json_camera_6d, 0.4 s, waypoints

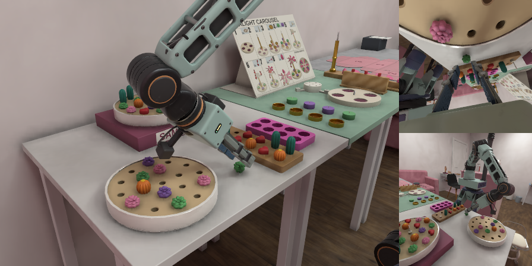R 82 46 678, 54 45 71, -66 -29 69, 37. Camera 377, -2 -91 -41
{"arm": {"position": [0.082, 0.046, 0.678], "rotation": [-0.518, 0.844, -0.139, -0.664, -0.295, 0.687], "gripper": 0.037}}

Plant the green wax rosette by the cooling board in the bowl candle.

{"arm": {"position": [0.078, 0.071, 0.695], "rotation": [-0.509, 0.848, -0.146, -0.676, -0.289, 0.678], "gripper": 0.037}}
